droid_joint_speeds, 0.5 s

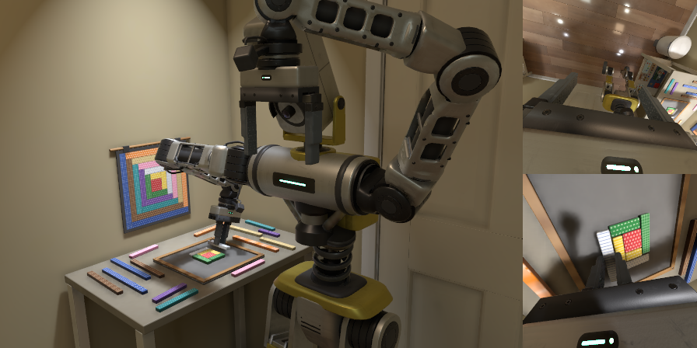R joints 107 84 103 98 -89 -80 88, -118 -531 45, 33 1 -94, 94 1 33, 19. L joints 159 32 -124 86 -36 105 -136, 359 184 510, 0 0 -100, 0 -100 0, 110. Torso joints 472. Base. Camera 851 624 628, -70 -68 -22, -69 72 -3

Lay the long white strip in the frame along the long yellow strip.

[0.05, 0.04, 0.06, -0.03, 0.00, 0.11, -0.01, 1.00, 0.00, 0.00, 0.00, 0.00, 0.00, 0.00, 0.00, 0.00, 0.000, 0.000, 0.000, 0.000]
